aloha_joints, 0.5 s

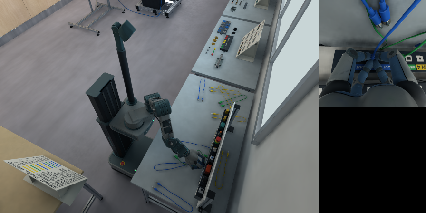R joints -51 96 41 111 -36 -7 -88, 644 -77 73, 75 6 -65, 40 74 54, 7, tips 0 -18 156, 18 0 156, 0 8 153, -8 0 153. Torso joints 580. Base. Camera 590 -611 1385, -27 53 -81, 90 44 -1
[-0.887, 1.674, 0.710, 1.943, -0.622, -0.122, -1.533, 0.04, 0.000, -0.018, 0.156, 0.018, 0.000, 0.156, 0.000, 0.008, 0.153, -0.008, 0.000, 0.153, 0.580, 0.000, 0.000, 0.000]

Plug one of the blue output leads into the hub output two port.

[-0.891, 1.703, 0.710, 1.964, -0.650, -0.133, -1.572, 0.00, 0.000, 0.006, 0.140, -0.019, 0.000, 0.128, 0.000, -0.023, 0.128, 0.023, 0.000, 0.127, 0.580, 0.000, 0.000, 0.001]
